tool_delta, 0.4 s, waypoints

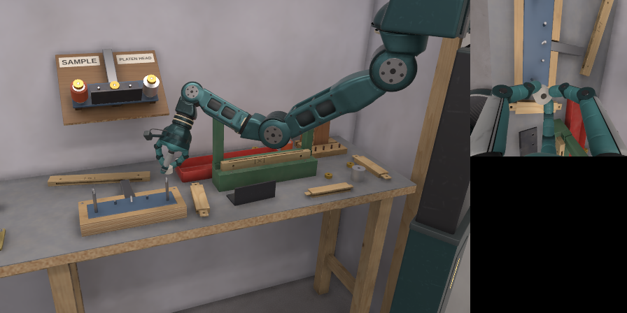R -204 574 1159, -37 90 23, 7 -22 97, 21, tips 0 -23 151, 8 5 146, -21 12 152. Base. Camera 745, 1 42 91, 100 -2 0

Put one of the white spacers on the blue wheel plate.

R497495519500500500485t500510495i500500499m515493493 B500500500
